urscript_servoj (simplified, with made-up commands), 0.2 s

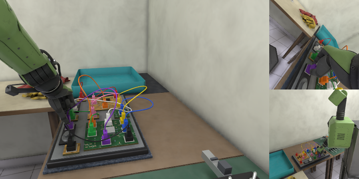R joints -62 54 120 -14 19, 196 -306 74, 13 -15 -98, 82 57 3, 7, tips 14 31 125, 15 62 125, 6 44 65, -10 42 58. Torso joints 820. Base. Camera -200 -754 359, 85 41 -32, 43 -90 -1
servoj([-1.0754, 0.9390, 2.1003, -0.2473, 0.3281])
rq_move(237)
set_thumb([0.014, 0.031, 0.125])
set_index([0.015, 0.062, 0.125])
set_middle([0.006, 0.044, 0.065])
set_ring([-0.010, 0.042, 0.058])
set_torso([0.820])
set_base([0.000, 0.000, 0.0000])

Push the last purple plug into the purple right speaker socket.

servoj([-1.0732, 0.9392, 2.1112, -0.2587, 0.3288])
rq_move(255)
set_thumb([0.015, 0.040, 0.123])
set_index([0.016, 0.053, 0.123])
set_middle([0.006, 0.045, 0.065])
set_ring([-0.010, 0.043, 0.057])
set_base([0.000, 0.000, 0.0002])
